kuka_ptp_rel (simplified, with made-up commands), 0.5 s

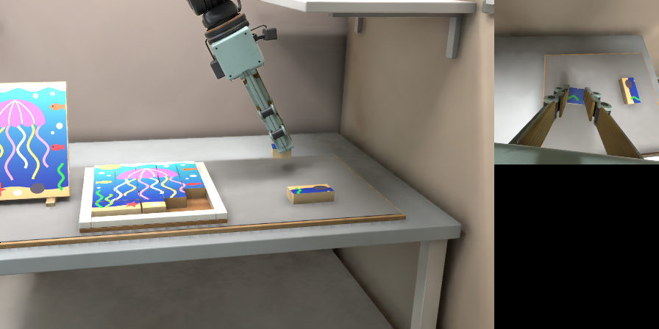R joints 26 60 69 -36 48 -81, 886 -576 826, -7 -46 -89, -98 18 -1, 38. Torso joints 76. Base. Camera -298 -251 1164, 93 -20 -31, -20 -98 2

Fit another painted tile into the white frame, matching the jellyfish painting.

PTP_REL {A1 -2.06, A2 0.72, A3 -3.80, A4 8.39, A5 17.20, A6 25.48}
GRIP(28.8)
